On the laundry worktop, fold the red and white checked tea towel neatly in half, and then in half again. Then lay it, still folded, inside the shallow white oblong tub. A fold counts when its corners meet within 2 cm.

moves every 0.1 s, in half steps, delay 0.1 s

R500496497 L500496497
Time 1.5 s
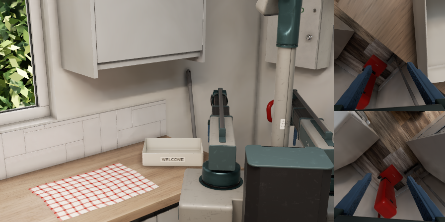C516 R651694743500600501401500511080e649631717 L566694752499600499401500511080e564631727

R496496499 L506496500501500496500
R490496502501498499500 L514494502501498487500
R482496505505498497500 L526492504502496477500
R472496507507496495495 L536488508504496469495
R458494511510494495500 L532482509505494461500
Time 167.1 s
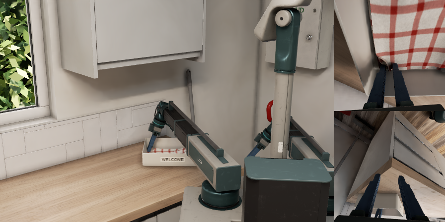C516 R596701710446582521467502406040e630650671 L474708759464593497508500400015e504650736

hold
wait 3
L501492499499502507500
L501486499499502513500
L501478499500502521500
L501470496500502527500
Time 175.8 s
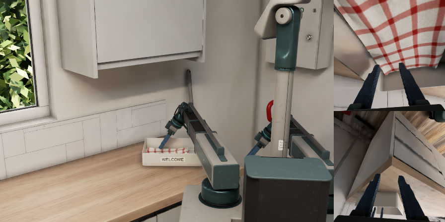C516 R596699710446582521467502406040e630648671 L492701756448584515475503403042e528648722

L548492492503536503500
L548490492504536504500
L548488492503536505500
L549486493503536508500
L548484494503536508500
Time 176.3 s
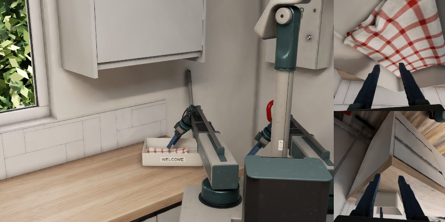C516 R596699710446582521467502406040e630648671 L506699755454581535442503418042e538648707

L546484493505534510500
L541484493503528508500
L529488494502520507500
L514492496502512504500
L504494498
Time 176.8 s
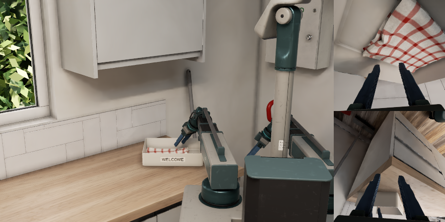C516 R596699710446582521467502406040e630648671 L515697754458578547426500433042e543648699

hold
hold
L498504493496498496500
L494512489492496491500
L486518480492490485500
L477520469492484482500
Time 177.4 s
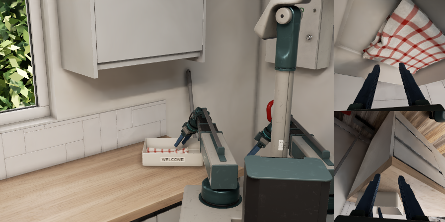C516 R596699710446582521467502406040e630648671 L515698753460580545426501433042e542648699

L472518462493480481500
L471516461493478481500
L471516461493478481500
L475516465490480481500
L481518473485486481500
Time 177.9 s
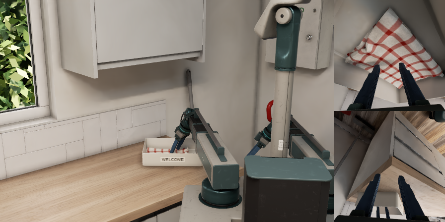C516 R596699710446582521467502406040e630648671 L508704744468589533440508421042e532648698

L489518485481490483500
L494518492478494483500
L500514497476498484500
L500508497481500488500
L500502497488500492500
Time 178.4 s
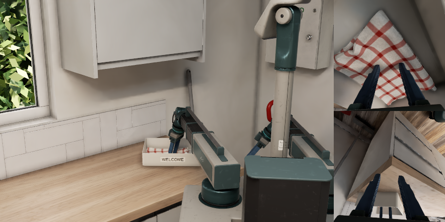C516 R596699710446582521467502406040e630648671 L505709740480597515448503415042e523648705

hold
L501498499
hold
hold
L504498496
L507498493
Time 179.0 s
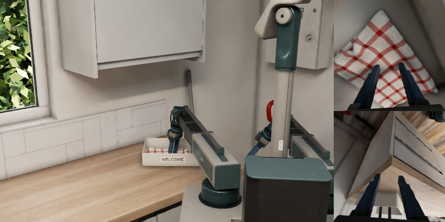C516 R596699710446582521467502406040e630648672 L505709740484598510448500415042e521648709

L509498490
L513498488
L515498486
L516498485
L516498485
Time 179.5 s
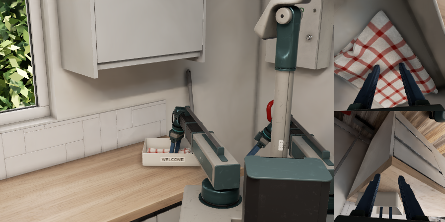C516 R596699710446582521467502406040e630648672 L507709738483598510448500415042e523648707

L516498488
L516498488
L515498486
L512498489
L509498492
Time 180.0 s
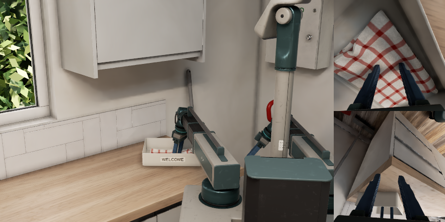C516 R596699710446582521467502406040e630648672 L511709735483598510448500415042e526648704

hold
hold
L503494497504500504500
L503490497509502511500
L503484497515504519500
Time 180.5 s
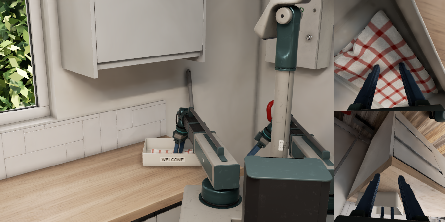C516 R596699710446582521467502406040e630648672 L512709734482598511448500415042e527648703

L500476500520506526500
L503468508520506529500
L507466517520506529500
L509462526520506529500
L509460529519506527500
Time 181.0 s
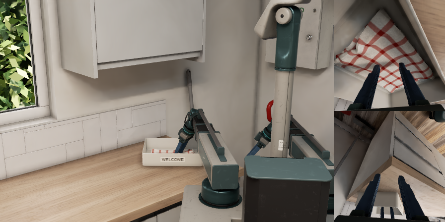C516 R596699710446582521467502406040e630648671 L513704736463589526444501417042e538648694

L508466521514504520500
L503476508509504514500
L500486500
hold
hold
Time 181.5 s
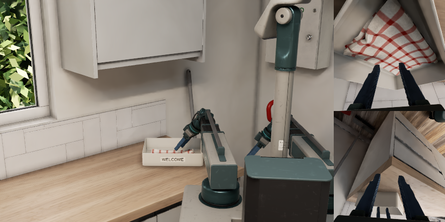C516 R596699710446582521467502406040e630648671 L514697741450579537440500420042e546648692

L501496499
R500488497e500492500 L501488499e501492501
R500472497e500476500 L501472499e500476500
R500456497e500462500 L500456497e500462500
R501444499e504454498 L500442497e503454497
R501438499e507454498 L500436497e505454494
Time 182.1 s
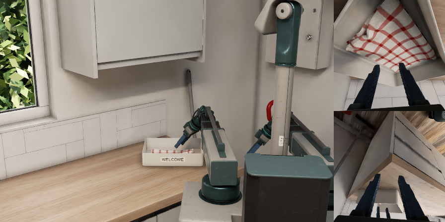C516 R596695710446582521467502406040e630643671 L514693741450579537440500420042e546643692

R501440499e504454498 L501440499e505454497
R500442497e501454499 L500442497e501454499
R499444499e500456500 L499444499e500456500
R499448499e499454501 L499448499e499454501
R501460499e495458503 L501460499e496458504
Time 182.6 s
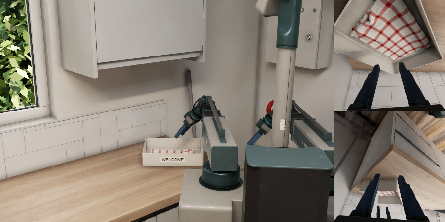C516 R596682710445581521467503406040e631631671 L514679741449577538440500420042e546631692

hold
hold
hold
hold
hold
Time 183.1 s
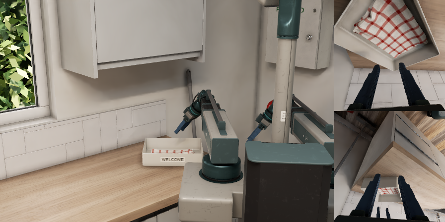C516 R596677710447582521467502406040e630625671 L514675741450579537440500420042e546625692

L499498499504494496500
L497502500505486491500
L496508502506480484500
L496512504507474480500
L496512504507470480500
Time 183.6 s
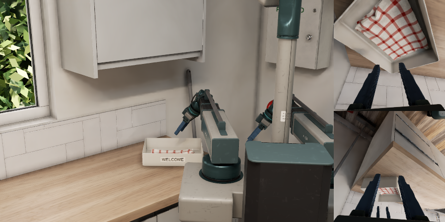C516 R596677710446582521467502406040e630625671 L513677742454582534453509412042e543625695

L498510506507470480500
L496510504507470480500
L496510504507470480500
L496510502506470481500
L497510503506468481500
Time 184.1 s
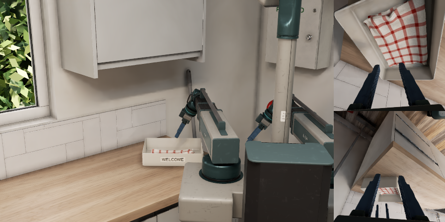C516 R596677710446582521467502406040e630625671 L512680744460587528478521405042e540625700

L496508504505468483500
L496508504505468483500
L496508504505468483500
L495508503505468483500
L496506504503466484500
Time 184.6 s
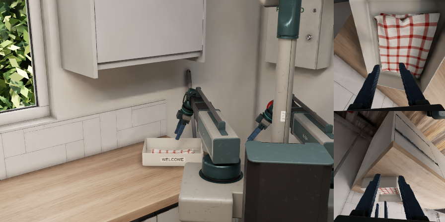C516 R596677710446582521467502406040e630625671 L511683745467592521510526404042e535625705

L497506503503466484500
L497506503501468484500
L496506504501468484500
L495504506501466487500
L496504504501466487500
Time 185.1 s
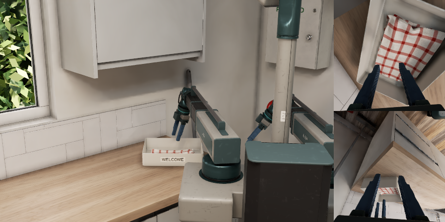C516 R596677710446582521467502406040e630625671 L510686747475596514543524413042e530625712

L497502503501466487500
L496502504501466487500
L496502504498466487500
L496502504498464487500
L497500503497464489500
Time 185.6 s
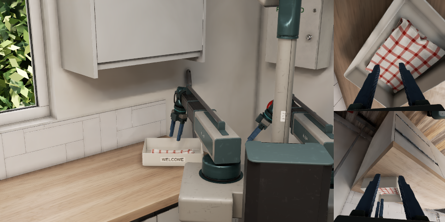C516 R596677710446582521467502406040e630625671 L509687748483598507570517431042e525625718

L497500503497466489500
L496500504497466489500
L496498504498464490500
L496498504497464492500
L496498504494466492500
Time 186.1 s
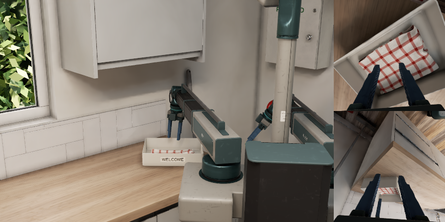C516 R596677710446582521467502406040e630625671 L508688750491600500590508457042e519625724

L496496504494466492500
L496496504494466492500
L497496500494474495500
L497496500497484497500
L501496499499492499500
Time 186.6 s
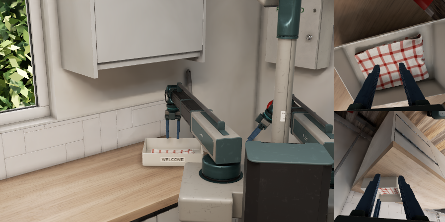C516 R596677710446582521467502406040e630625671 L506688751498600493599500483042e514625730

L501496499
hold
hold
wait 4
L496496499501508501500
L490496499500516503497
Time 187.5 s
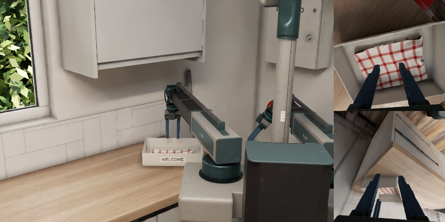C516 R596677710446582521467502406040e630625671 L506688751499600493599500485042e513625731

L483496498500524503500
L479496500499532504500
L476496500499534504500
L476496500499536504500
L476496500500536506500
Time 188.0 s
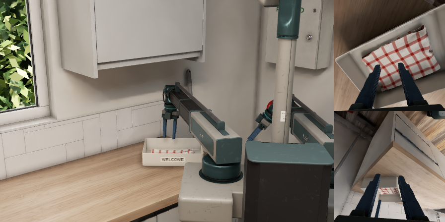C516 R596677710446582521467502406040e630625671 L501688752494600493592503460039e512625731

L476494500499534507497
L476494500498534506500
L477494501498536506500
L477494501498536506500
L476494500496536504497
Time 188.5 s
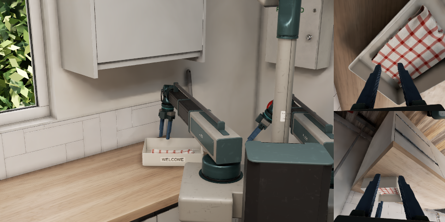C516 R596677710446582521467502406040e630625671 L495688752487599494573506432036e510625731

L476494500496534504500
L476494500496534504500
L476494500495534506500
L476492500495534506497
L477492501495534506500
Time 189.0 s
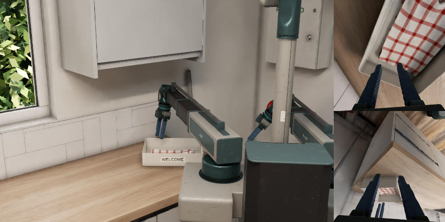C516 R596677710446582521467502406040e630625671 L488687753481598495549505413031e507625731

L477492501495534506500
L477492501495534506500
L479492500493534505500
L483492498493526505500
L490494499497516503500
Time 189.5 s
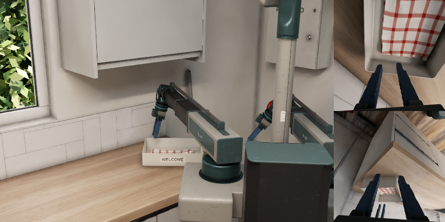C516 R596677710446582521467502406040e630625671 L482686753475597496519501402030e505625731

L496494499
hold
hold
hold
R500500497 L501500499
R500512497e500516500 L501512499e500516503
